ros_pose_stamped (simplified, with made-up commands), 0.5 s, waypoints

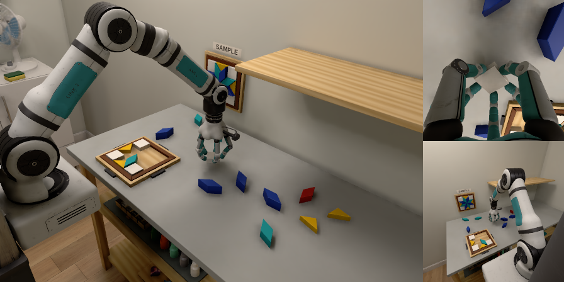R 624 -92 58, 1 0 -100, -64 77 -1, 51, tips 0 -35 146, 30 -10 146, 18 26 147, -19 27 146, -32 -10 146. Base. Camera -114 -735 722, 64 56 -52, 68 -73 4
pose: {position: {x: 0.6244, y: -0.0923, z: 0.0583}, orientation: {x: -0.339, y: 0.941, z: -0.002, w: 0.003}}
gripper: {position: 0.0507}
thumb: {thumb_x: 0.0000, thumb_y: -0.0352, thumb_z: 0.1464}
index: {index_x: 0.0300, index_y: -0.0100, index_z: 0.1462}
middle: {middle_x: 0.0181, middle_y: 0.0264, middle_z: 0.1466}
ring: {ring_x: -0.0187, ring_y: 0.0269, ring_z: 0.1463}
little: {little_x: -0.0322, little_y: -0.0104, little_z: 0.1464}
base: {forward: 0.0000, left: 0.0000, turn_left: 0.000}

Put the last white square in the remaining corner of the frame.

pose: {position: {x: 0.5711, y: -0.0053, z: 0.0583}, orientation: {x: -0.165, y: 0.986, z: 0.001, w: 0.000}}
gripper: {position: 0.0357}
thumb: {thumb_x: 0.0000, thumb_y: -0.0316, thumb_z: 0.1452}
index: {index_x: 0.0265, index_y: -0.0090, index_z: 0.1449}
middle: {middle_x: 0.0181, middle_y: 0.0224, middle_z: 0.1456}
ring: {ring_x: -0.0187, ring_y: 0.0229, ring_z: 0.1463}
little: {little_x: -0.0273, little_y: -0.0087, little_z: 0.1446}
base: {forward: -0.0002, left: -0.0005, turn_left: 0.000}
